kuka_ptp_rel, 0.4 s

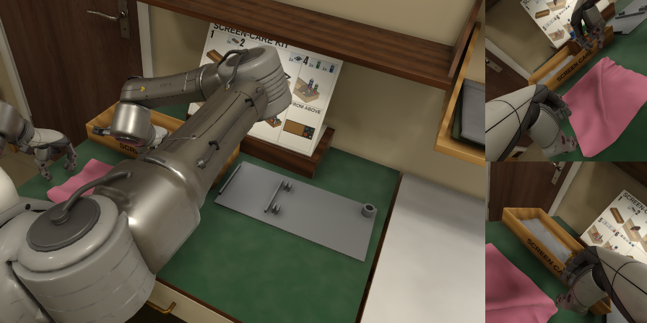R joints 92 25 -100 92 -130 60 -84, 604 55 87, 2 0 -100, 99 15 2, 24, tips 15 30 134, 25 70 135, 6 70 135, -11 43 71. L joints 18 64 -51 136 22 -71 64, 480 262 64, -7 1 -100, -98 16 7, 40, tips 14 -23 134, 26 -79 136, 7 -79 135, -11 -43 71. Torso joints 737. Base. Camera -63 -428 800, 72 24 -65, 39 -92 9

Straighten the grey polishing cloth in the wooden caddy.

R: PTP_REL {A1 1.27, A2 -3.01, A3 1.73, A4 -10.59, A5 6.31, A6 -2.39, A7 -8.01}
R: GRIP(16.7)
R: SET_thumb({thumb_x 0.2, thumb_y 2.7, thumb_z -0.2})
R: SET_index({index_x 0.0, index_y -1.2, index_z -0.2})
R: SET_middle({middle_x 0.0, middle_y -2.4, middle_z -0.3})
R: SET_ring({ring_x 0.0, ring_y -0.2, ring_z -0.9})
L: GRIP(39.9)
